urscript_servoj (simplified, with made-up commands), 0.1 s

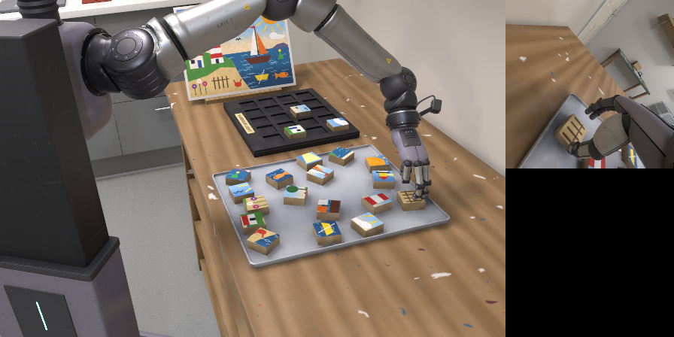R joints 126 47 -49 71 -22 -51 112, 184 -654 51, 0 0 -100, -94 -35 0, 51, tips 13 8 104, 20 71 105, 6 71 106, -8 34 55. Torso joints 749. Base. Camera -721 -599 610, 83 25 -51, 26 -96 -5
servoj([2.1942, 0.8254, -0.8628, 1.2370, -0.3847, -0.8842, 1.9465])
rq_move(94)
set_thumb([0.013, 0.008, 0.104])
set_index([0.020, 0.071, 0.105])
set_middle([0.006, 0.071, 0.106])
set_ring([-0.008, 0.034, 0.055])
set_torso([0.749])
set_base([0.000, 0.000, 0.0000])

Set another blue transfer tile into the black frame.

servoj([2.1155, 0.8577, -0.8009, 1.1914, -0.3740, -0.8851, 1.9769])
rq_move(93)
set_middle([0.005, 0.071, 0.106])
set_base([0.000, 0.000, 0.0001])
